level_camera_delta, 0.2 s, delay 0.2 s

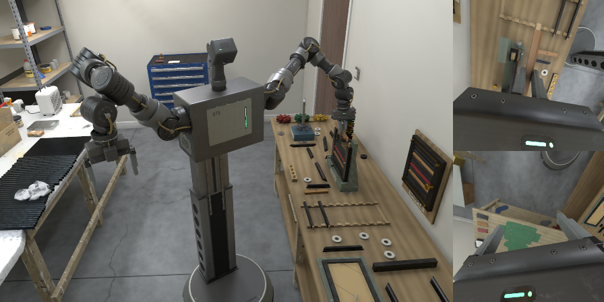R -355 551 842, 0 100 0, 86 0 50, 110. L 582 860 1664, 0 98 -22, -100 0 -1, 13. Base. Camera 2001, -2 49 87, 100 5 0

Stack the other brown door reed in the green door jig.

R501500500 L531518570500500500487 B500500500
